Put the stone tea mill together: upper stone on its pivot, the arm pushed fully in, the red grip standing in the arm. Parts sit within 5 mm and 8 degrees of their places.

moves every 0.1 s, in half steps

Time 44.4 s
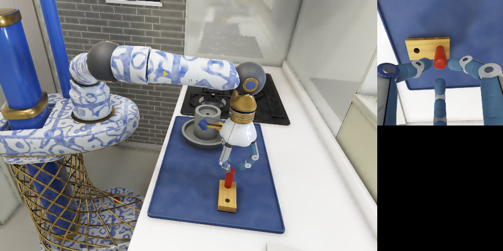C533 R532614382500600500565500576023t500480643i516509643m482510643e451551395

R500534500t500494502i506503502m496503502
R500534500i510506504
R500528500t500496502i504502502m496502502
R500522500t500504501i497499501m502499501
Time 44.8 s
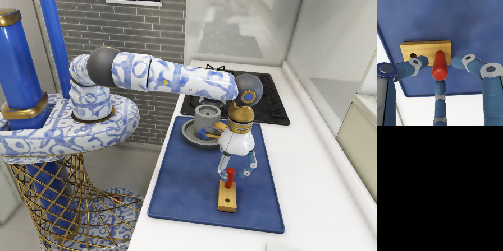C533 R532621382500600500565500576039t500472647i524514646m476514646e451554394

R500516500i496498500
R500510500t500505500i496498500m504498500
Rt500506500i496498500m504498500
Rt500506500i496498500m504497500
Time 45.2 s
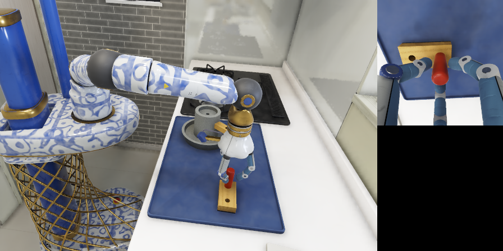C533 R532623382500600499565500576030t500478647i520511646m480512646e451555393

Rt500505500i496498500m504498500
Rt500506500i496497500m504497500
Rt500506500i496497500m504498500
Rt500501500i500499500m504498500
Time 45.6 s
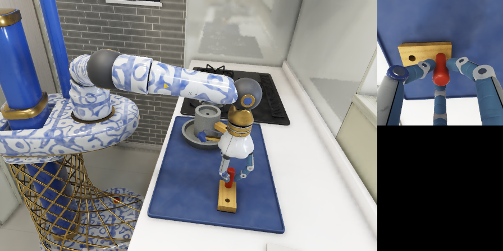C533 R532623382500600499565500576020t500484648i516510647m484510647e451555393

Rt500503498i496497498m504498498
Rt500508496i491494495m508495495
R500490500t500511494i487493493m511493493
R500472500t500509496i489494495m508494496
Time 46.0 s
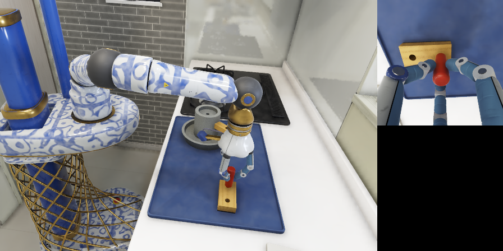C533 R532621382500600500565500576018t500485646i515509646m485509646e451555393

R500458513i490495495
R501450533
R499450557m509494495
R499452575
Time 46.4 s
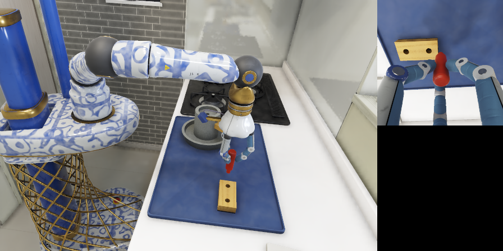C533 R532611391500600499565500576018t500485646i515510646m484509646e450549396

R501456584
R500462590t500509496i489493494m511494494
R500466592t500510495i488492493m513493493
R501468594t500511495i487491493
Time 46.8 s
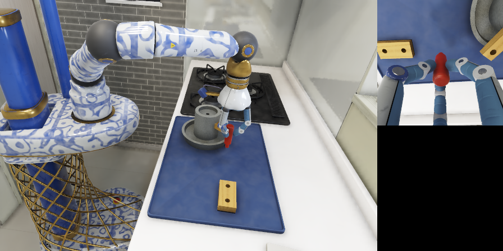C533 R532604409500600499565501576018t500485646i515509646m485509646e451541401

R501472594i487492493
R501476594t500509496i489493495m511494495
R500484590
R500494587i488493494m511493494
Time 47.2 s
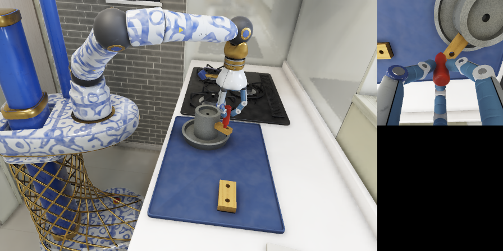C533 R532598432500600499565501576018t500485646i515509646m485509646e454535407

R499502570
R501508546
R499508524
Rt500507497i491494495m509495496
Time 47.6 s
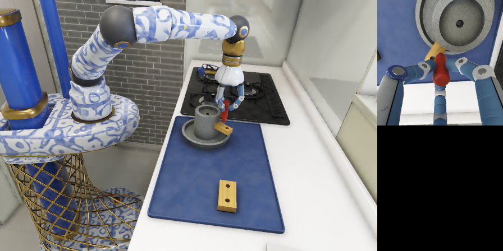C533 R532600441500600499565501576018t500485646i515509646m485509646e456534411

hold
hold
R508496488
R514494476
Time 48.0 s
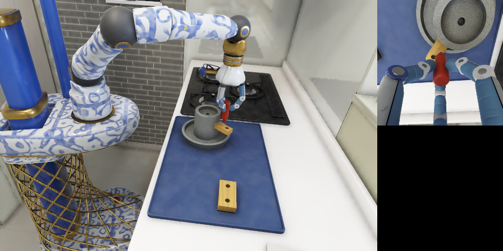C533 R533599439500600499565500576018t500485647i515509646m485509646e457535410

R514500473501500502500
R513508477
R509508485
hold
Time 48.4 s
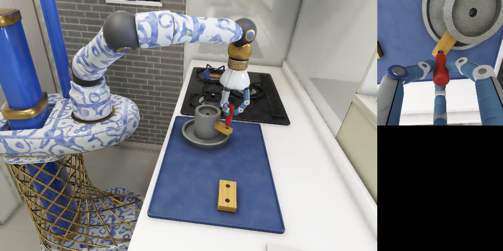C533 R535600435499600500565500576018t500485647i515509646m485509646e458537410

R500500500
hold
hold
R498504501
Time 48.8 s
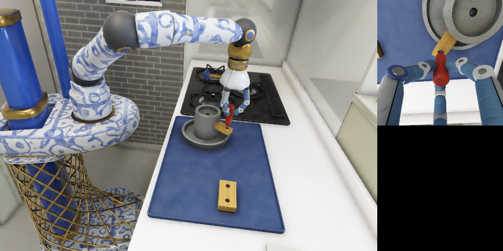C533 R535601435499600500565500576018t500485647i515509646m485509646e458537410

R498506501500500497500
R498508501
R497508500499502498500
R500510500
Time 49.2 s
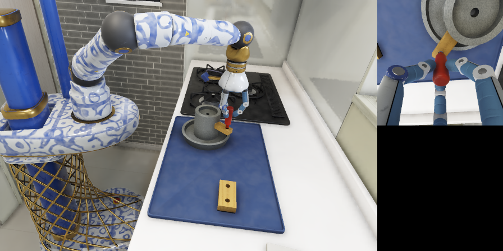C533 R535602435501600500565500576018t500485647i515509646m485509646e457537409

R500510500500500500500
R500510500
R500512500
R498514501
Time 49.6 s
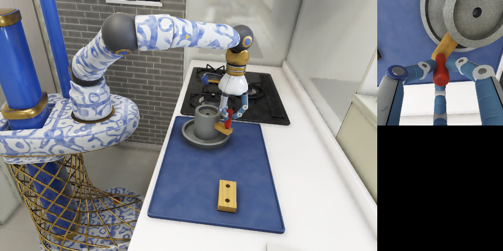C533 R535605435501600500565500576018t500485647i515509646m485509646e458538408

R498512501
R500510500
R500508500
R500504500
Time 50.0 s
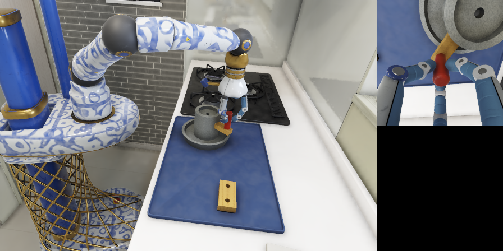C533 R535607435501600499565500576018t500485647i515509646m485509646e458539408

R500502500
Rt500509496i489494495m510493495
Rt500510495i488493494m511493494
Rt500508496i490495495m509494495
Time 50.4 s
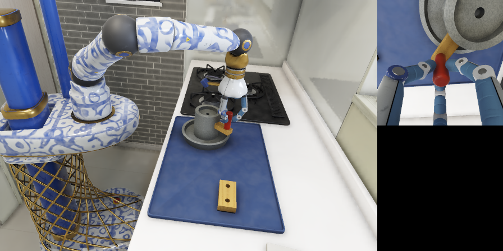C533 R535607435501600499565500576018t500485646i515509646m484509646e458539408

R500500500t500503499i497498499m503498499
R500498500t500499500i501500500m500501500
Rt500498500m499501500
Rt500498500i502501500m499501500
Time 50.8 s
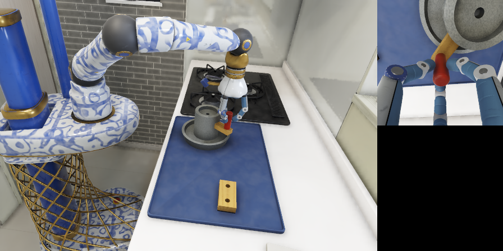C533 R535607435501600500565500576021t500483647i516510647m483510647e458539408

Rt500498500i502501500m498501500
Rt500493500i505503500m495503500
Rt500488500i510505500m490505500
Rt500488500
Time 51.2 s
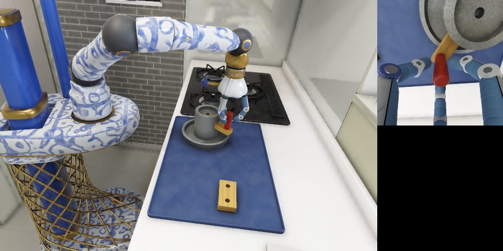C533 R535607435501600500565500576032t500476647i521512646m479513646e458539408

Ri506503500m495503500
Rt500497500m498501500
R500490500
R500474500
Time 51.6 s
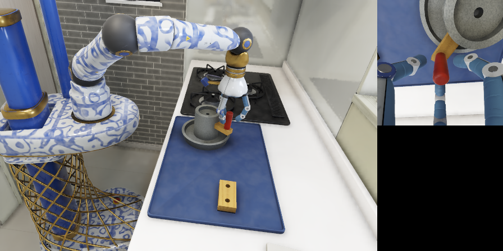C533 R535606435501600500565500576046t500469647i527515647m473515647e458538408

R496458501
R491446502
R475438504
R452436510
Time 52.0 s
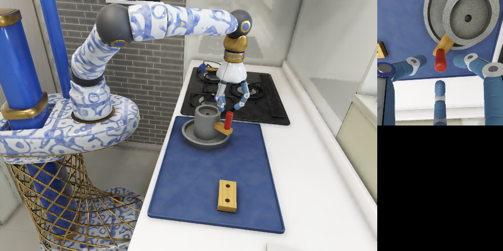C533 R531594436501600499565500576046t500469647i527515647m473515647e454533410

R434440514
R432450514
R442462511
R458472508
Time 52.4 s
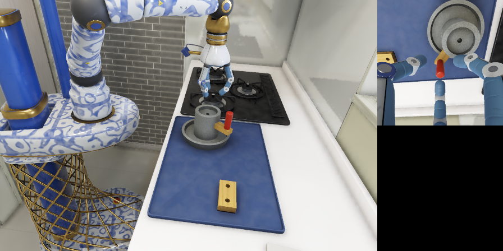C533 R517583439502600499565500576046t500469647i527515647m473515647e442525410

R474484506
hold
hold
hold
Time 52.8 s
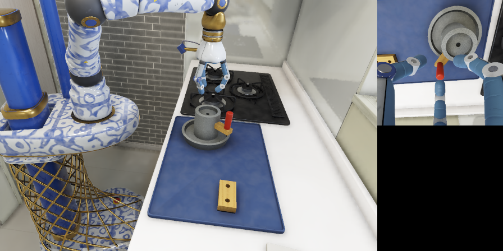C533 R515582439501600499565500576046t500469647i527515647m473515647e439523410

hold
hold
hold
hold
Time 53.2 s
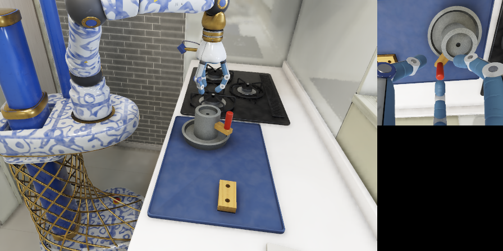C533 R515582439501600499565500576046t500469647i527515647m473515647e439523410

hold
hold
hold
hold
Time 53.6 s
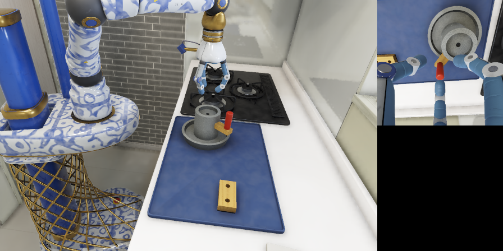C533 R515582439501600499565500576046t500469647i527515647m473515647e439523410

done
